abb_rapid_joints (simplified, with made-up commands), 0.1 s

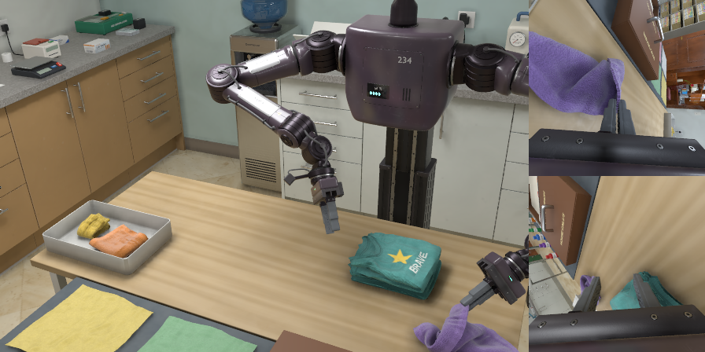R joints 73 53 -100 127 -32 -37 9, 437 -44 159, 49 42 -77, -59 -49 -64, 50. L joints 66 78 -120 95 17 19 -43, 491 312 80, 64 -59 -50, 12 -57 81, 3. Torso joints 822. Base. Camera 1587 424 985, -76 -44 -47, -47 88 -5
T_ROB_R: MoveAbsJ [72.5,53.1,-100.5,126.7,-32.3,-37.5,8.5], v10, fine, tool0;
T_ROB_R: g_MoveTo 49.8;
T_ROB_L: MoveAbsJ [65.6,77.7,-120.3,95.5,17.5,18.6,-43.4], v10, fine, tool0;
T_ROB_L: g_MoveTo 2.7;
Set_torso [822.1];
Set_base [0.0,0.0,0.0];

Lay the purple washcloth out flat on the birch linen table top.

T_ROB_L: MoveAbsJ [69.7,81.7,-118.7,100.6,11.0,15.8,-47.3], v300, fine, tool0;
T_ROB_L: g_MoveTo 3.3;
Set_base [-0.1,0.0,0.0];
